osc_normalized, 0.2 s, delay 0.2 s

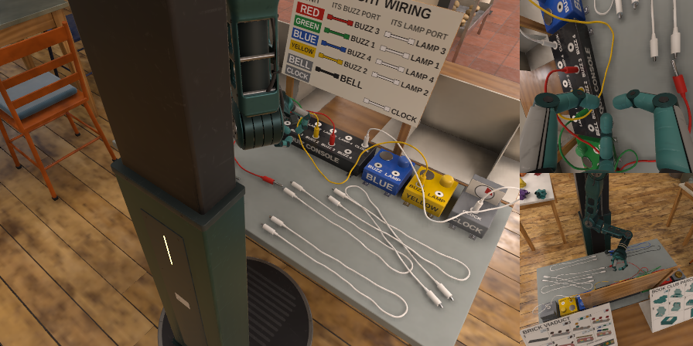R 308 19 100, 38 -32 -87, -57 66 -49, 23, tips 0 -20 137, 17 10 136, -17 10 136. Base. Camera -417 -411 781, 57 43 -70, 60 -80 1

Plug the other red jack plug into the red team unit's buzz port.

[-0.059, 0.035, -0.028, -0.067, 0.135, 0.155, 0.69, 0.000, 0.000, 0.000, 0.000, 0.000, 0.000, 0.000, 0.000, 0.000, 0.000, 0.000, 0.000]
